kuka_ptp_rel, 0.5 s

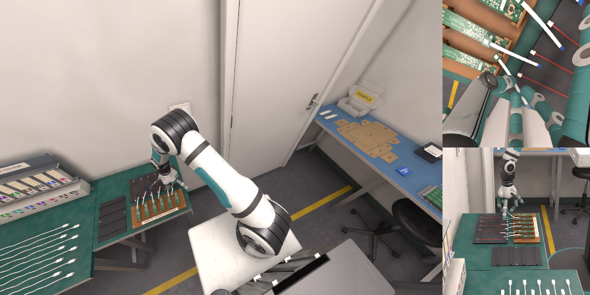R joints -29 53 98 1 29 55, 528 261 848, 0 0 -100, 90 -45 -1, 12, tips 0 -14 147, 110 -36 132, 8 11 146, -8 11 147, -109 -35 132. Torso joints 790. Base. Camera 13 158 1731, 58 -26 -77, -40 -92 0

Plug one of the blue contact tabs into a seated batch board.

PTP_REL {A1 0.12, A2 -0.02, A3 -0.25, A4 0.63, A5 0.63, A6 -0.65}
GRIP(11.9)
SET_ring({ring_x 0.0, ring_y -1.2, ring_z 0.0})
SET_little({little_x -2.9, little_y -0.6, little_z -1.3})
